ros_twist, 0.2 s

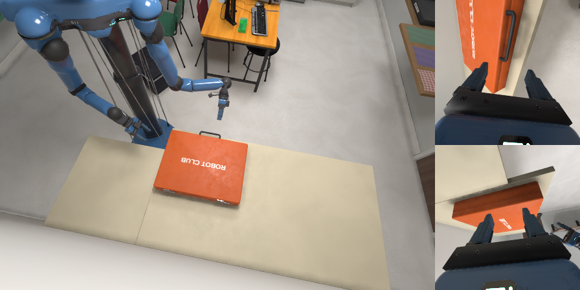R 320 14 186, 35 51 -79, -82 57 0, 62. L 322 509 165, 61 -35 -71, -61 35 -71, 80. Base. Camera 1042 169 1377, -39 19 -90, 33 94 5

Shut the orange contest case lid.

finished: true
